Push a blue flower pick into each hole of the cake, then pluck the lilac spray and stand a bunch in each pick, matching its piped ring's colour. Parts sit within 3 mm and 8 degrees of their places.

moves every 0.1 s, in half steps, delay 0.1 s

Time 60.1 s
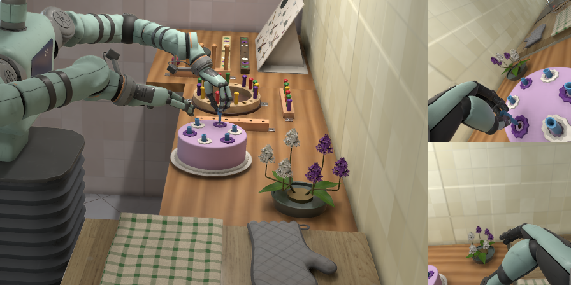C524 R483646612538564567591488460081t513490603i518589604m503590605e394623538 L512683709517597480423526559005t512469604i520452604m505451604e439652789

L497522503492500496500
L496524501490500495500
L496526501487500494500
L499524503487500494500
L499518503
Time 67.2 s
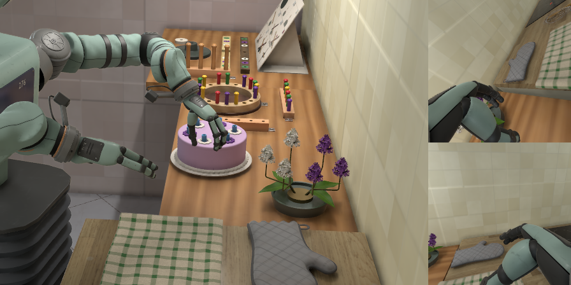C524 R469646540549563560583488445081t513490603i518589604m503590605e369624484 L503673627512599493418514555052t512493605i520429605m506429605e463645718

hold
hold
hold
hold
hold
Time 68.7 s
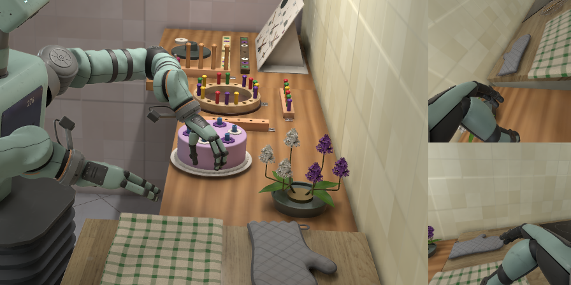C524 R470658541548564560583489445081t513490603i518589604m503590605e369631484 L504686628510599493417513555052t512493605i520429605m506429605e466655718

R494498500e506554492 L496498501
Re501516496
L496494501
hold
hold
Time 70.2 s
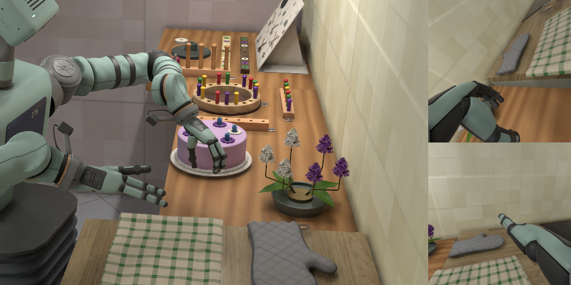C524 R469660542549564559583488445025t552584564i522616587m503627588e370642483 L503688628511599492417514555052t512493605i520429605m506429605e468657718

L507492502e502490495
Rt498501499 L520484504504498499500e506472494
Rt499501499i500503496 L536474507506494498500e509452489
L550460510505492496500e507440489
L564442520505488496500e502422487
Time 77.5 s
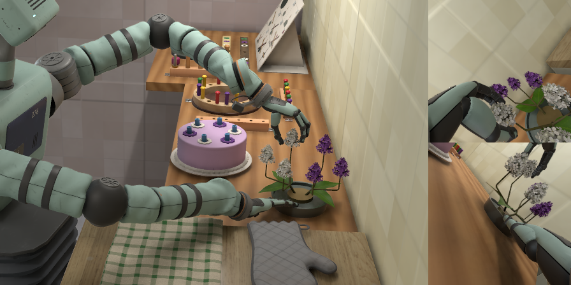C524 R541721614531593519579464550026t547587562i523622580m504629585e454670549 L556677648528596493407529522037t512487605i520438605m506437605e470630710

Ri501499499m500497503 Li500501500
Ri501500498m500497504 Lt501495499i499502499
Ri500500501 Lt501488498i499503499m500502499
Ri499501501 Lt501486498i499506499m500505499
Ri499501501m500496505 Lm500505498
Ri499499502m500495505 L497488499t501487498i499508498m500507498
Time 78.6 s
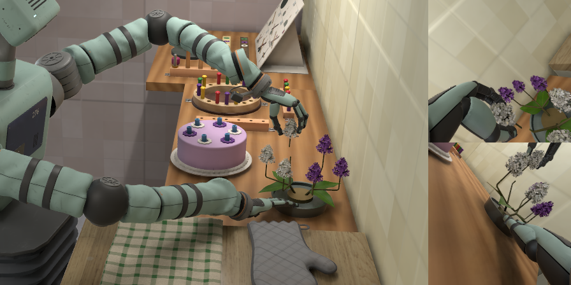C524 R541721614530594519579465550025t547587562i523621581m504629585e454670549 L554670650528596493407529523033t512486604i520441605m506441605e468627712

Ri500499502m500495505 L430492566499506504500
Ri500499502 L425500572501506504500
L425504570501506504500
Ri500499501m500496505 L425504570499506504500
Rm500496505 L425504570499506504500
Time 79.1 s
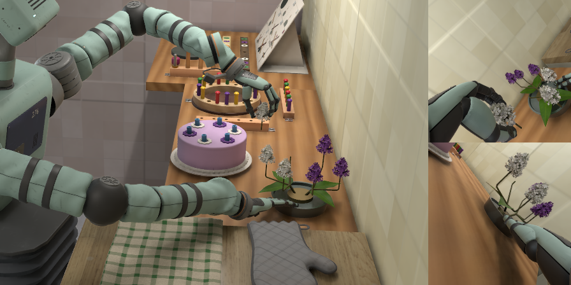C524 R541721614530593519579464550025t547587562i522621581m504628586e454670549 L536668668526596492408527527032t512486604i520441605m506441605e450627729

L425504570499506504500
L423504573502508506500
Ri500498502 L423504573502508506500
L425502570499506504500e407522525
L425502570499506504500
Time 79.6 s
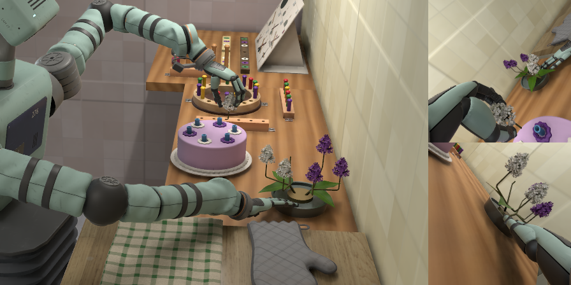C524 R541721614530593519579464550025t547587562i523621581m503629585e454670549 L516670688522597490409524533032t512486604i520441605m506441605e424629742

L432506566499506504500
L440512559501504504500
L455518541501504504500
L474522524
Rm501495505 L487518511501502502500t502487498i500506499m499506498
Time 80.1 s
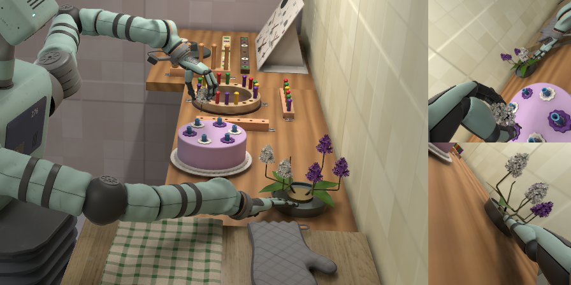C524 R541721614530594519579465550025t547587562i522620581m503629585e454670549 L499673704519597489410522537032t512486604i520441605m506441605e402636744

L494508502
hold
hold
hold
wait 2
L499496496
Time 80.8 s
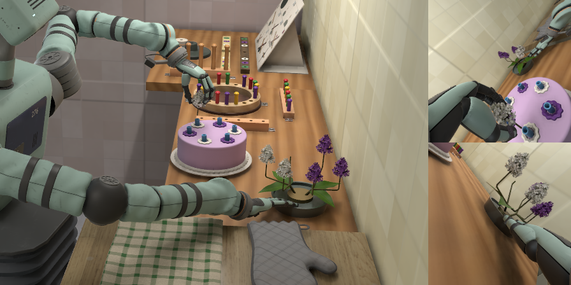C524 R541721614530594518579465550025t547587562i523620581m504629585e454670549 L498676705518598489410521538033t512486604i521441605m505441605e400636744

Ri499499501
hold
hold
Rm500495505 L497506499498500501500t501489498i499505499m500505499
Ri500499502 L500516500499500503500t501490499m500504499
L500518500499500503500t501491499i499504499
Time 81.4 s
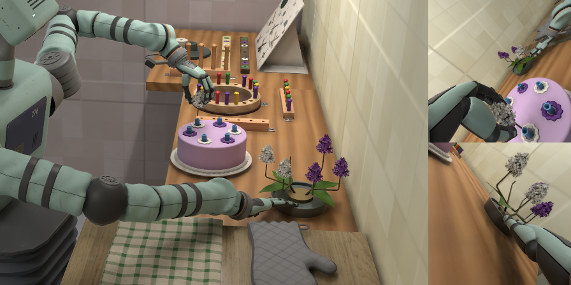C524 R541721614530594518579465550025t547587562i522620581m504629585e454670549 L498677705518598488410521538033t512486604i521441605m505441605e400636744

Rm500495506 L497514499t501492499m500503499
Rm500495506 L497510499498500501500t501492499e503508501
Ri500496504e504494505 L498506501496500501500t501493499
Rm500496505 L498506501496500501500
Ri500497503 L497506499
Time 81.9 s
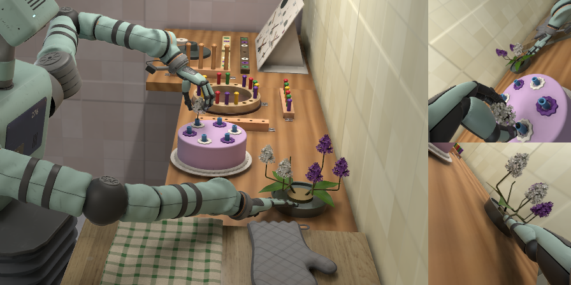C524 R541721614530593519579464550025t547587562i522622580m504629586e454669549 L498681706517598487410520538033t512487605i520441605m505441605e401637745

Ri500499500
Rm500494506
Li500503500
Ri500499502
Ri500499501m500495505 Lt500495500m500502500
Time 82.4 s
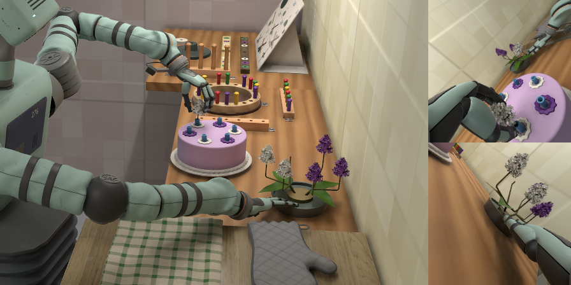C524 R541721614530593519579464550024t547587562i522619582m503629586e454669549 L498682706516598485410521537033t513487604i520441605m505441605e401637745

Ri500499502 Lt500499500i500501500m500501500
Ri500500501 Lt500501500i500500499m500499500
Ri500499501m500496504 Lt500501500i500499500
Ri500499501 Lt500502500i500498500m500498500
Lt500502500i500497500m500497500
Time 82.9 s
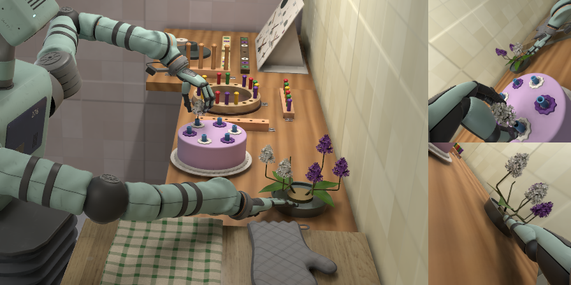C524 R541721614530593519579464550025t547587562i522621581m504628586e454669549 L498682706516598485410521537036t512488605i521440605m505440605e401637745

Lt500505500i500493500m500493500
Lt500506500i500491500m500490500
Rm501496505 Lt500503500i499492500
Ri500500501
hold
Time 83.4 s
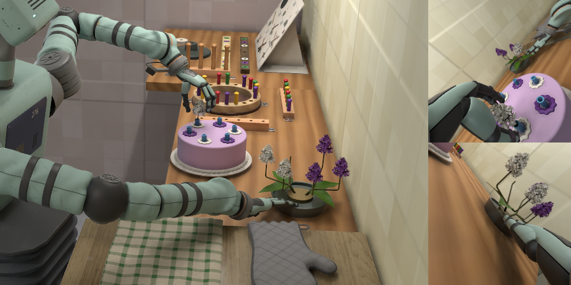C524 R541721614530594518579465550025t547587562i522620581m504629586e454669549 L498682706516598485410521537050t512494605i520431605m505430605e401637745

L499498498i500499500
Ri501500500m500496505
Ri500499501
Rm500497504
Ri500499500m500495506 L497492499
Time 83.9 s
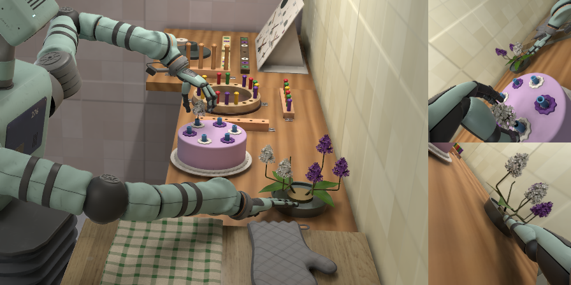C524 R541721614530593519579464550026t547587562i523621581m504630585e454669549 L498682706516598485410521537052t512493605i520428605m505429605e401637745

Rm500495505 L497472499
Ri500499501 L497448499
L502426495
Ri500500501m500494506 L513414487501500497500e522494501
Rm500495504 L536420469501500496500e551486500
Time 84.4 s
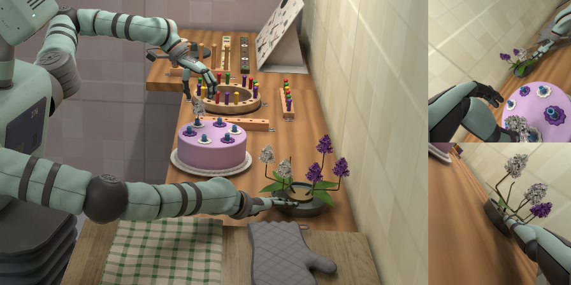C524 R541721614531593519579464550025t547587562i523620581m504630585e454669549 L498673705516598485410521537052t512493605i520428605m505429605e401636744

Rm500494505 L558434448501500496500e577476497
Rm501495504 L573458435501500496500
Rm501494505 L581478428
Ri500500499m501495503 L583494427501500496500
Rm500494504 L581500428500500494500
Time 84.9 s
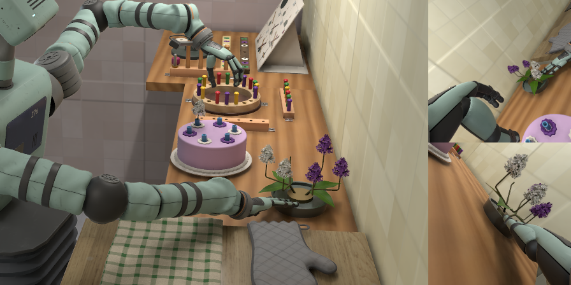C524 R541721614531593519579464550025t547587562i523621582m504629586e454669549 L517658690519597486410523538052t512493605i520428605m505429605e422630742

Ri500501499m500496502 L583502427500500494500
Ri500500501m500496502 L581504428500498494500
Rm500499500 L581504428502498493500
Rm499500500 L581504428e589492438
Ri499497503m499497503 L581504428501500496500
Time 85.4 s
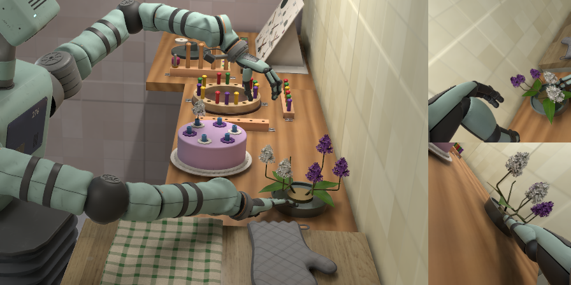C524 R541721614530594518579465550025t547587562i523623579m504628585e454669549 L540659670523597487411526538052t512493605i520428605m505429605e448626731

Rm499497504 L581504428502500493500
L582504430502500493500
L582506430500500494500
Rm499499502 L577508434500500494500
L570512440
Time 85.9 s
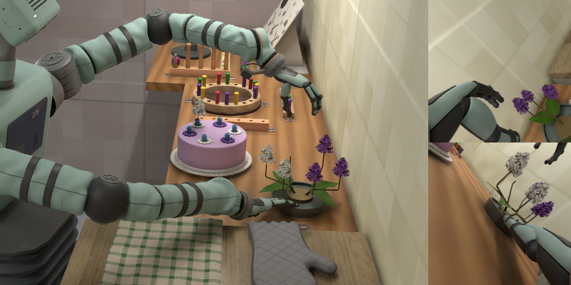C524 R541721614530594518579465550024t547587562i522621581m504628585e454669549 L563661651525596487412529538052t512493605i520428605m505429605e469627710

Rm499498503 L553518457502498495500
Ri500498502m500496505 L531526474e522518454
Rm499497504 L513516489501500496500
Rm499497504
Rm499496505 L497500499
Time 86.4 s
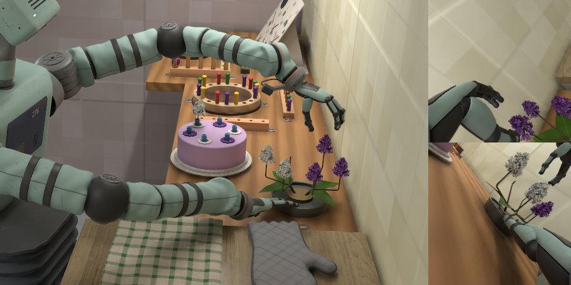C524 R541721614530594518579465550024t547587562i522620582m504629585e454668549 L573666643528595488413530538052t512493605i520428605m505429605e477631696

hold
hold
Rm500496505
L497506499t500502500i500498500m500498500
L499520498
Ri501500501 L503534497
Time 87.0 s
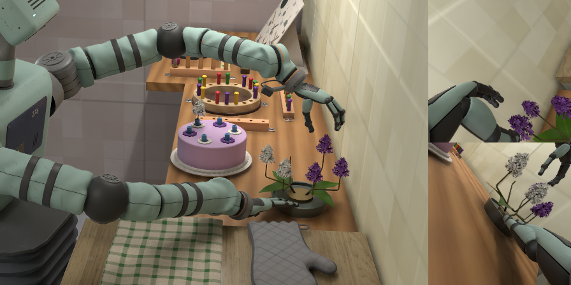C524 R541721614530593519579464550025t547587562i522620582m504630585e454668549 L574667643528595488413531538053t512493605i520428605m505428605e478632696

Rm500494506 L505542496
L503538497
Ri500499501 L501528497
Ri500499501m499496504 L499516496
L497506497
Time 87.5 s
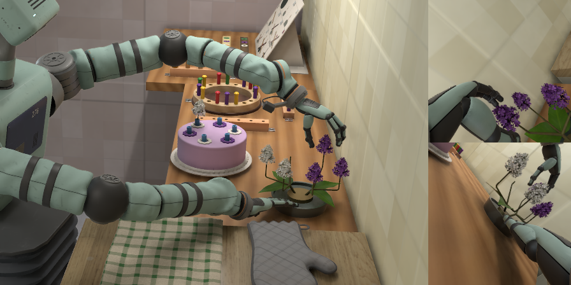C524 R541721614530593519579464550025t547587562i523621581m504628586e454668549 L575676642528595488413531538055t512495605i520427605m505427605e479637695

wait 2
Rm499497504
Ri499499501
Lt501498500i500503500m500503500
Rm500497503 Lt501492500i500508500m500508500
Ri500499501 L497496499t500489500i500512500m500512500
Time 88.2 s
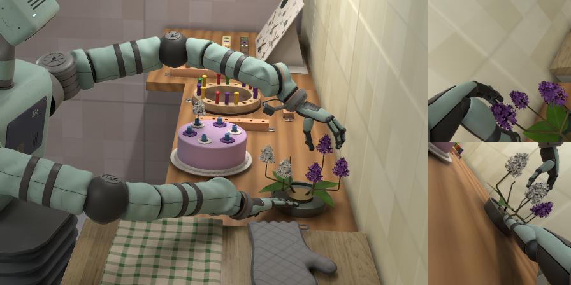C524 R541721614530593519579464550025t547587562i522620581m504630585e454668549 L575678642528595488413531538054t513494605i520428605m505428605e479637695

Lt500489500i500512500m500512500
Rm500496504 Lt500489500m500507500
Lt500502500i500505500m500505500
Lt500498499i500501499m500500499
Lt501493499i500503499m500502499
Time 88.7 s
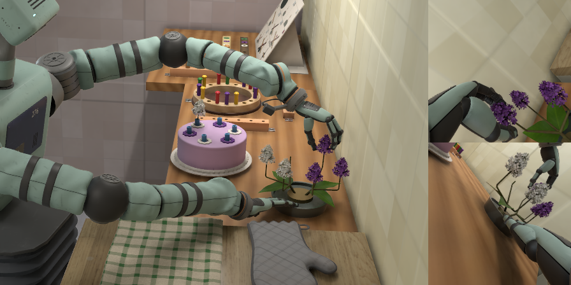C524 R541721614530594518579465550025t547587562i522620581m504629586e454668549 L575678642528595488413531538034t513487605i520440606m505440605e479637695

Rm499496504 Lt501487498i499504499m500503499
Lt501487498i499505499m500504499
L497494497t501486498i499506499m500506499
L497480497i499507499
L494464500
L480454515500502500500m500506498
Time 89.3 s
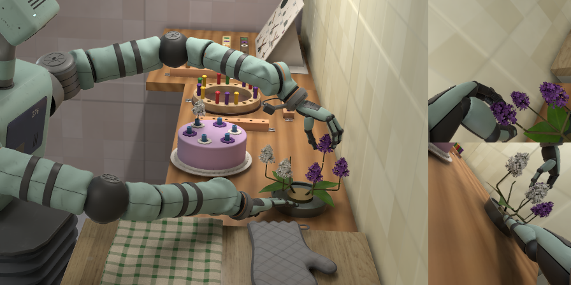C524 R541721614530594518579465550025t547587562i522620581m504628586e454668549 L575677642528595488413531538032t513486604i520440605m505441605e479637694

L463452534503506501500
Rm499496505 L444468557503510501500e464476567
L428488573503512501500
L422498580501512502500
L422504580503512503500
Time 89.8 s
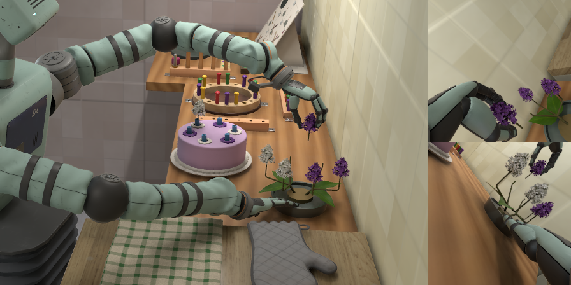C524 R541721614530594518579465550025t547587562i522620581m504628586e454668550 L566668652528595487415530543032t513486605i520440605m505441605e470631710

L421502578503512503500
L421502578503512503500
Rm500496505 L420504580502512506500
L420504580502512506500
L422502580503512503500
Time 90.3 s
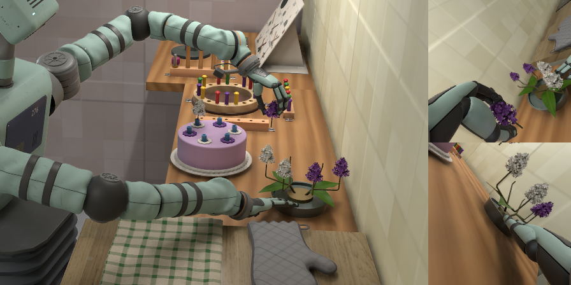C524 R541721614530593518579464550025t547587562i522620581m503629586e454668549 L545669674525596487420528553032t513486605i520440605m505441605e450630731

Rm500497504 L422502582503514503500
Rm500496505 L422504582503514503500
L424504579501512504500e424500524
Rm500494506 L429506571501510504500e434502516
Rm500494506 L440510559501510504500
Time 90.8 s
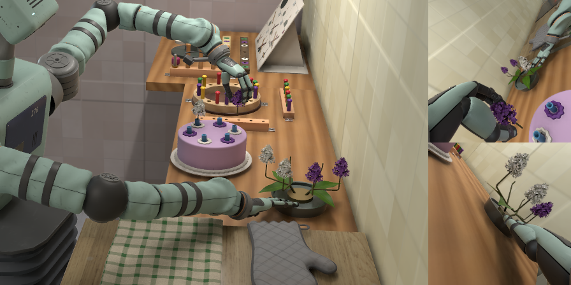C524 R541721614530593519579464550025t547587562i522620581m504630584e454669549 L522671698521597486426525563032t513486605i520440605m505442605e427628741

L461518541503508503500
L478524522
L490516508501502502500
hold
hold
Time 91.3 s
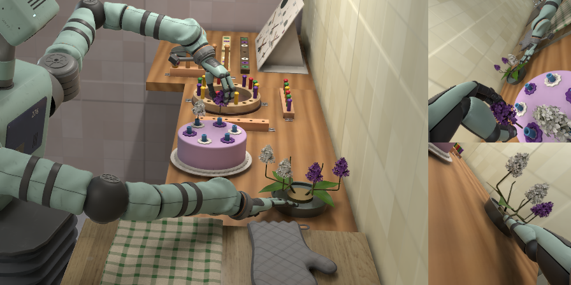C524 R541721614530594518579465550025t547587562i522620581m504629586e454669549 L513676708519597486430523567032t513486605i520440605m505442605e418629742

L497496499
Ri501499501 L497498499t501488498i500507499
L497506499t500490499i500506499m500505499
L500514500498500501500t500491499i500505499m500504499
Ri500500501 L500516500t500492499
L499514498t501492499i499504499
